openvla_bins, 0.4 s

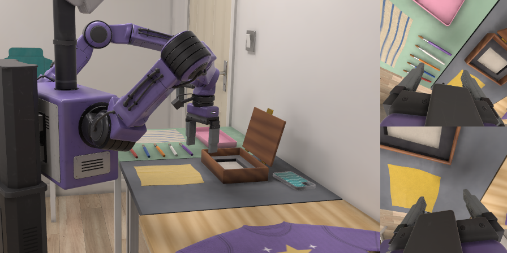R 35 55 1487, -3 97 22, 62 19 -76, 94. L -5 -75 1819, -3 98 22, 61 19 -77, 94. Base. Camera 508, 3 -98 -22

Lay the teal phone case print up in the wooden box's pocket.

195 157 121 137 49 111 247 128 128 128 128 128 128 255 128 128 128
